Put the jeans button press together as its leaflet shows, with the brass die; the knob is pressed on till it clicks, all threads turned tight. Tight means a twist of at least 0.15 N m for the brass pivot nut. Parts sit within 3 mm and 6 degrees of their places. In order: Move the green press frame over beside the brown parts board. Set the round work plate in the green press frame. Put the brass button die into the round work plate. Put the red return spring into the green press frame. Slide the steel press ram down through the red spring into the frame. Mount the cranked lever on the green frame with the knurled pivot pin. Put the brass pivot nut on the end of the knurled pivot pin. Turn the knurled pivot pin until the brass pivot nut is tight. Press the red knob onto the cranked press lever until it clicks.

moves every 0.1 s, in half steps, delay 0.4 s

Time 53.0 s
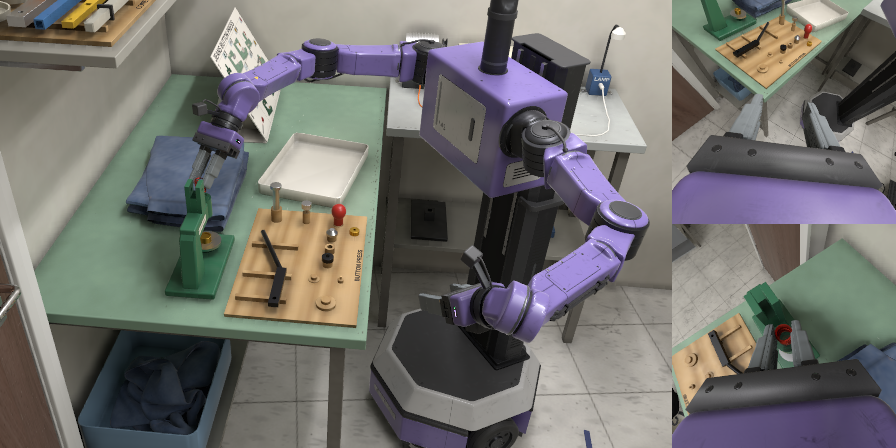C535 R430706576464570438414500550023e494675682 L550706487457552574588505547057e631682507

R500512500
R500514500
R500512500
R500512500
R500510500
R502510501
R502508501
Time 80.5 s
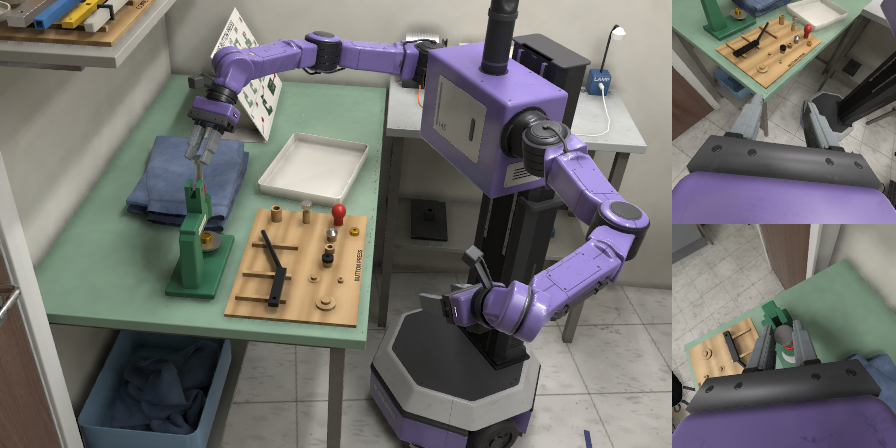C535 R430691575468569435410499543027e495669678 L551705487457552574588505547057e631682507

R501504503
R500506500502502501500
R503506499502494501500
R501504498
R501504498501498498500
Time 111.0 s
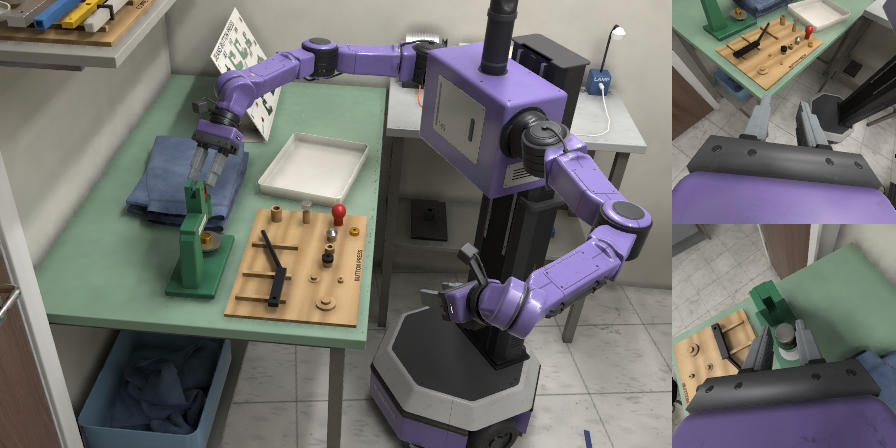C535 R432704579469569435410499543034e493674685 L548706492456553573587504549037e635681508

R497494498 L443514613494472494500
L443516613493474496500
L444518614495474497500
L444520614497476498500
L444520614499480497500
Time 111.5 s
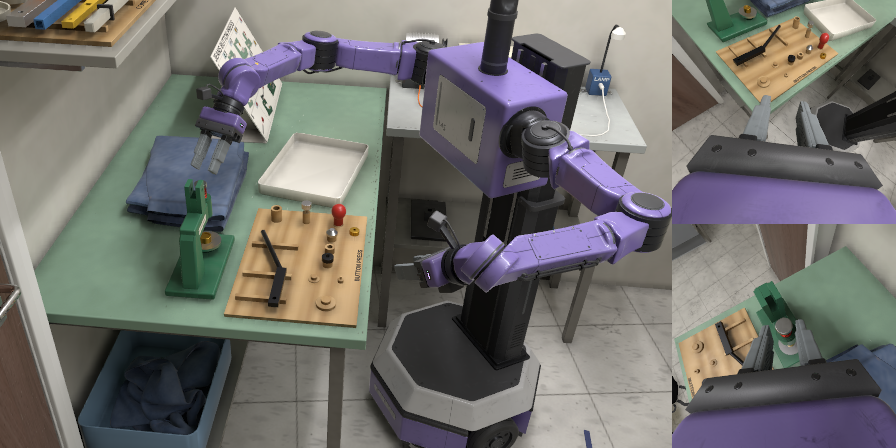C535 R432700581468569435410499543034e493672688 L536708515447558562577503563037e644679511

L446518616499482497500
L448516617501484498500
L448514619501486498500
L448512619503488499500e425526486
L450508621503490499500e415532486
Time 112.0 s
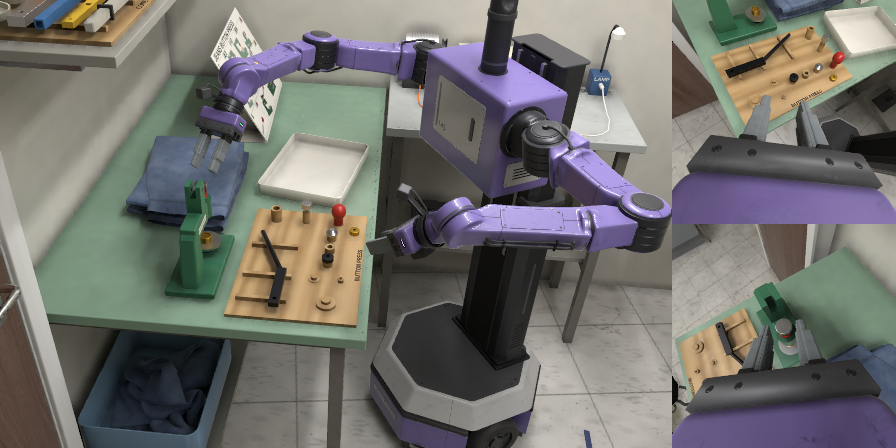C535 R432699581468569435410499544034e493672688 L524713539440562551566502575037e641680510

L450506621504490501500
R500500500 L451504622503490502500
L453504623502490501500
L451504622502490501500
L453506620500490500500
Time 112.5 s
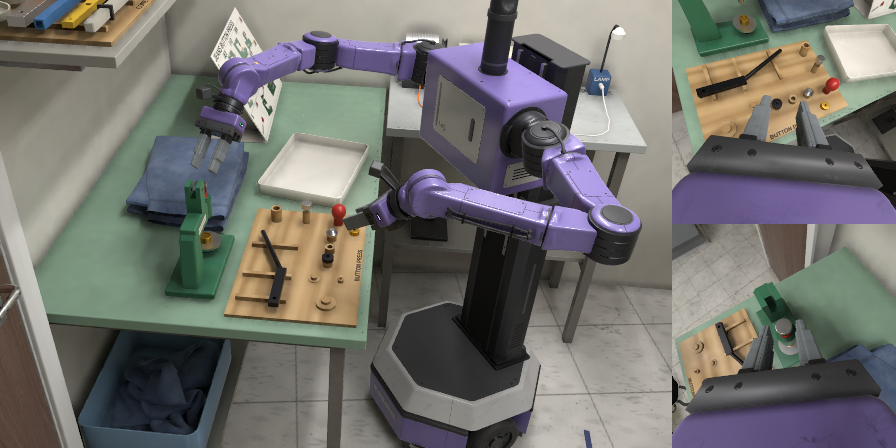C535 R432699581468569435410499544034e493672688 L512715565437562547559500581037e624685506

L451510619500488500500e371532534
L453518613499488502500
L453528598499488502500
L459536578497490501500
L466538554497492501500
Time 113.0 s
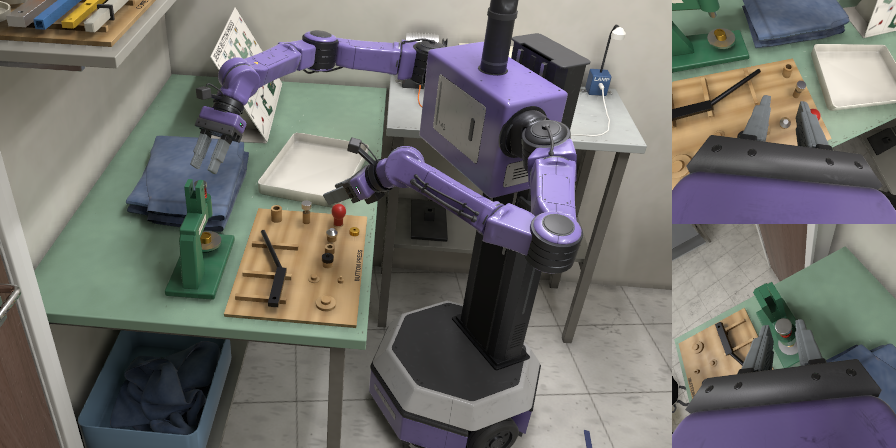C535 R432700581468569435410499544034e493672688 L502717591434561543553499585037e598690509

L476536532
L485524514500496500500
hold
hold
hold
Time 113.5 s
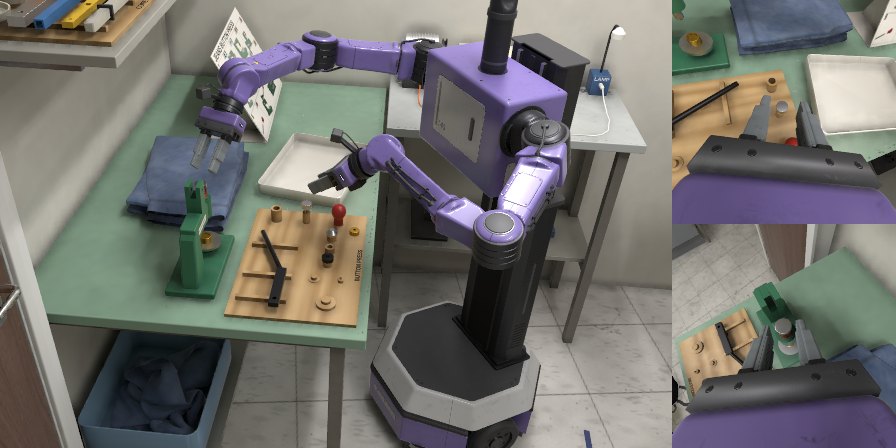C535 R432700581468569435410499544034e493672688 L493724607431562537548500588037e580696518

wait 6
L501500498
hold
hold
hold
L491516506
L483532510
L475550515
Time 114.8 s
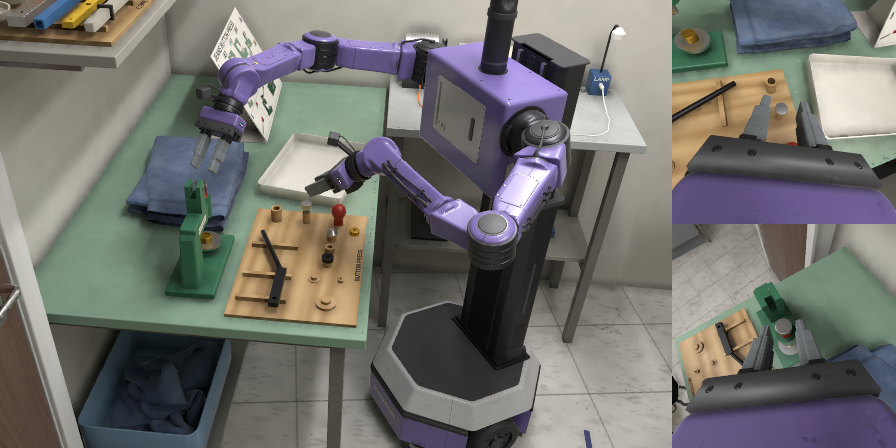C535 R432699581468569435410499543034e493672688 L492726607431562537547500588037e579697519

L474556514499500502500
L479554513
L484544509
L491528506
hold
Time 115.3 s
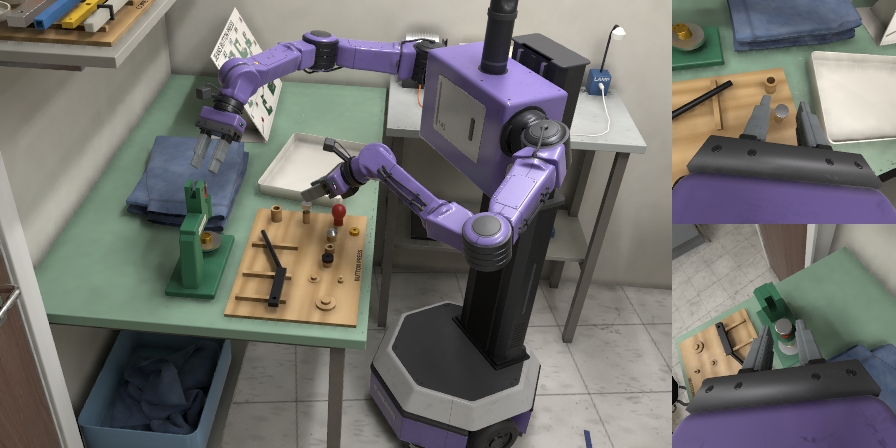C535 R432700581468569435410499544034e493672688 L489733609431562537547500588037e577701521

hold
hold
L500498500500500500463
hold
hold
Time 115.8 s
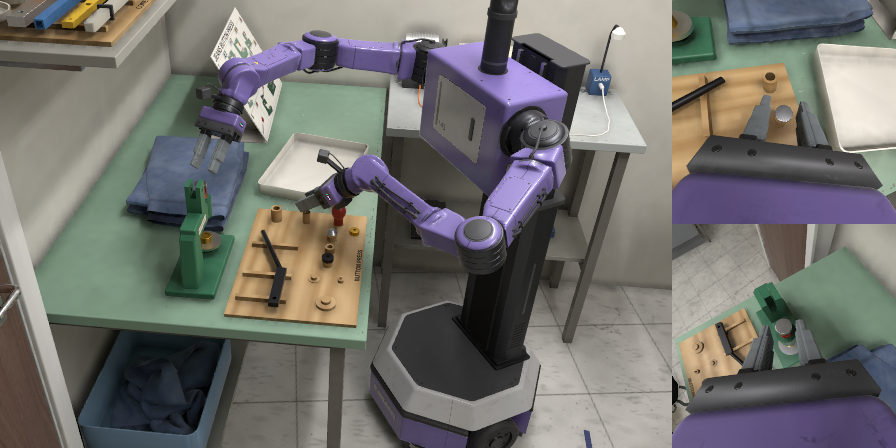C535 R432699581468569435410499543034e493672688 L486739610430562537547500588037e576704523

L501500498
hold
hold
hold
R520490499502498501506 L500484500
R542484495503496499500 L500466500
